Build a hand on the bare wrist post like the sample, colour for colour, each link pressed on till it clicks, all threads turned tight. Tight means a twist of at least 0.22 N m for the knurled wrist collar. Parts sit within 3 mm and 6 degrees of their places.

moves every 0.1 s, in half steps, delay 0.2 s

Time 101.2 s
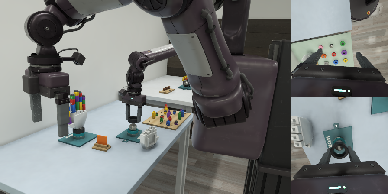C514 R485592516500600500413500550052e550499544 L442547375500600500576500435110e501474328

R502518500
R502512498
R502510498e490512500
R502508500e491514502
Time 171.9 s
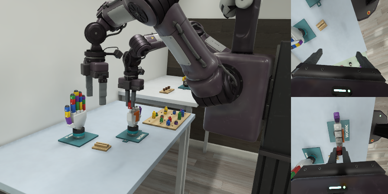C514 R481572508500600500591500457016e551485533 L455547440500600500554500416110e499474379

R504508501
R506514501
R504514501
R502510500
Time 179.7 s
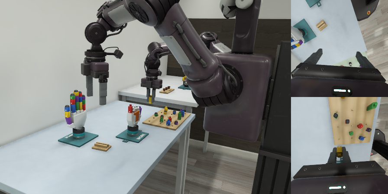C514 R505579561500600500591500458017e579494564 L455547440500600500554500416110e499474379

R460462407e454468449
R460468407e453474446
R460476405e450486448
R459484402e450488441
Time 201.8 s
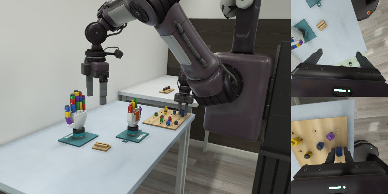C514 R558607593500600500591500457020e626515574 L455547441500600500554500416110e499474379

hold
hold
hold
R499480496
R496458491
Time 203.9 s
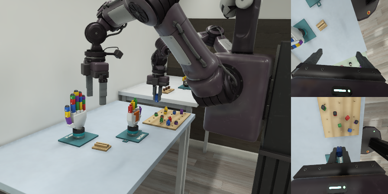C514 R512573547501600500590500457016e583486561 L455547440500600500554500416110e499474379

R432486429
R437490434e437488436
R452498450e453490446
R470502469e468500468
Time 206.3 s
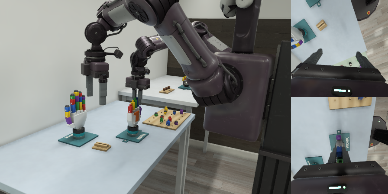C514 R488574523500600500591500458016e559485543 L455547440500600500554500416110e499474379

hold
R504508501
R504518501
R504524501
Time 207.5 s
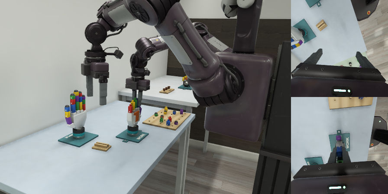C514 R488575523500600500591500458016e558486544 L455548440500600500554500416110e498474379

R504498499
hold
hold
hold
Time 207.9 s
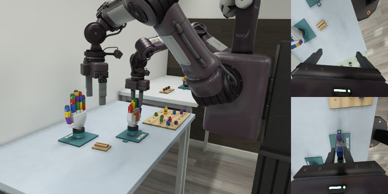C514 R488575523500600500591500458027e558485544 L455547440500600500554500416110e499474379

hold
R503480503
R507458506
R516444522500502500500
R526442541500506500500e532472503
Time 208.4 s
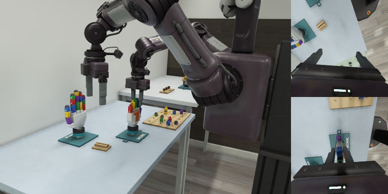C514 R488573523500600500591500458027e559485544 L455547440500600500554500416110e499474379

R536458566500514500500e541480518
R544480584500520500500e544494533
R549500591500524500500e544506539
R549512591500524500500e543512538
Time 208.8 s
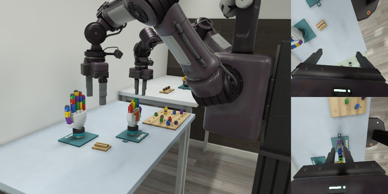C514 R492562532500600501589501454027e567479546 L455547440500600500554500416110e499474379

R547518589500524500500e539516538
R547524589500524500500e537518537
R548530587500524500500e533522534
R548532587500524500500e530524529
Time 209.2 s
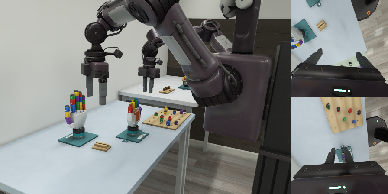C514 R502564552500600500579500438027e577481555 L455547440500600500554500416110e499474379

R546536586500524500500
R544538584500524500500
R544538584502524500500
R545540582502524500500
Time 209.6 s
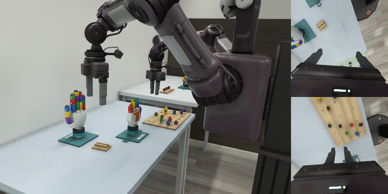C514 R512571571500600499566500425027e586486562 L455547440500600500554500416110e499474379

R545542582500524500500e511524517
R543544580500524500500e508532518
R541544579502524500500e507544522
R543548580502522500500e504544519
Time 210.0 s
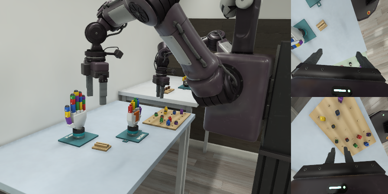C514 R522580590500600499551500414027e592492567 L455547440500600500554500416110e499474379

R540548575500518500500e498546516
R536546568500514500500e493548515
R528538549e491538510
R518526529e492528506
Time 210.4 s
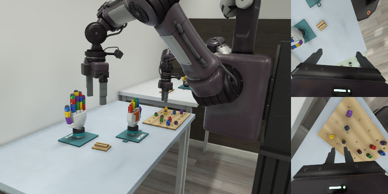C514 R531591608500600499536500407027e594502572 L455547441500600500554500416110e499474379

R508512512502500500500
hold
R501498496
hold
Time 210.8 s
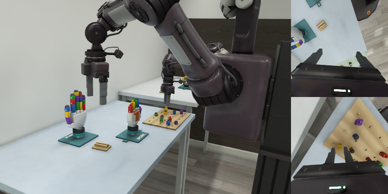C514 R535598616500600500533500406027e594508574 L455547441500600500554500416110e499474379

R500500498
R498514498500494500500
R499528496500490500500
R501538496
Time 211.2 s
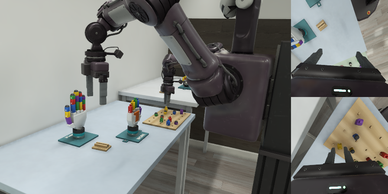C514 R535598616500600500533500406027e594508574 L455547441500600500554500416110e499474379

R501538496500498500473e493530505
R502526498e491528504
R502514498
hold
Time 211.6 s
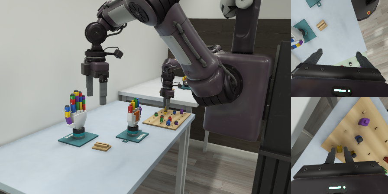C514 R534606615500600500537500407027e592512574 L455547441500600500554500416110e499474379

hold
hold
hold
hold
R501478494
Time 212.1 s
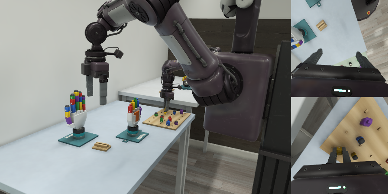C514 R534607616500600500537500407017e592514575 L455547441500600500554500416110e499474379

R496452489500498500500
R485432468500488500500
R474424443500480500500
R466430425500476500500
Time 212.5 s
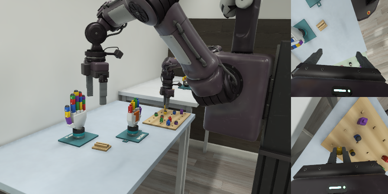C514 R533601614500600500539500408017e593511574 L455547441500600500554500416110e499474379

R460440415500474500500e486468489
R457450410500474500500e478468487
R455458408500474500500e471466483
R454464405500474500500e464460477
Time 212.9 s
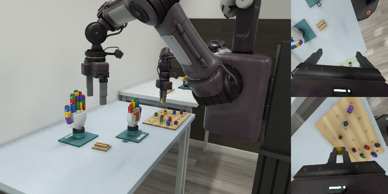C514 R525587597500600500556500417017e594504573 L455547440500600500554500416110e499474379

R454468405500474500500e460466477
R454470403498476500500e457468474
R452472403498476500500e452466469
R452476403500474500500e450472468
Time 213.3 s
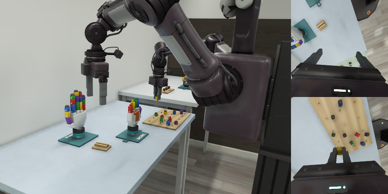C514 R515579577500600501571501430017e589496569 L455547440500600500554500416110e499474379

R452480403500474500500e448480468
R452482403500474502500e445482463
R452484403500474502500e445474453
R454486403500478500500e444476448
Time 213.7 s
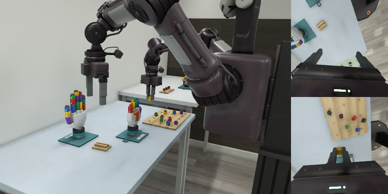C514 R504574555500600500583500445017e578489562 L455547440500600500554500416110e499474379

R457490410500484500500e443490454
R466500433498492502500e456502467
R481508457e470508481
R494504480
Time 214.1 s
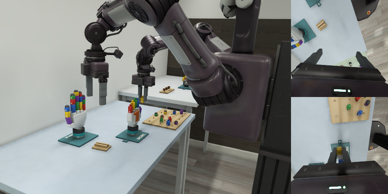C514 R494572535500600501591500458017e567485551 L455547440500600500554500416110e499474379

R501500496500500500500
hold
hold
R502506500
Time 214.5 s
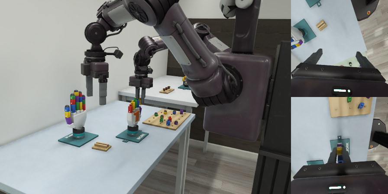C514 R492573531500600500591500458017e563485549 L455547440500600500554500416110e499474379

R504514501
R504514501
R504510501
R502508500
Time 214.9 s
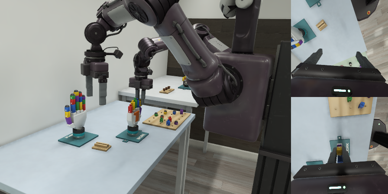C514 R492575531500600500591500458017e563486549 L455547440500600500554500416110e499474379

R502508500
hold
hold
hold
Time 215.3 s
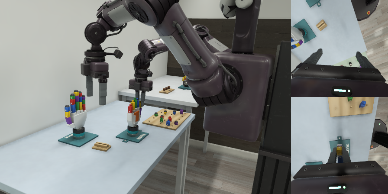C514 R492577531500600500591500458017e562487549 L455547440500600500554500416110e499474379

R504508501
R504518501
R504524501
R504530501
R504532501
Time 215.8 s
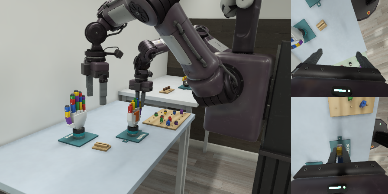C514 R492578531499600500591501458017e562488550 L455547440500600500554500416110e499474379

hold
hold
R504514501500500498510
R504500501
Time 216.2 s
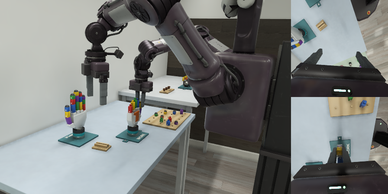C514 R492578531499600500591501458017e562488550 L455547440500600500554500416110e498474379

R504498501
hold
hold
hold
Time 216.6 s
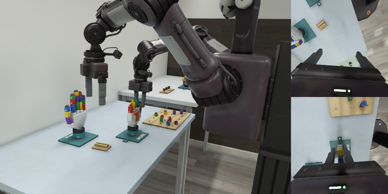C514 R491578531500600500591500458027e562488550 L454548440500600500554500416110e499474379

hold
hold
hold
hold
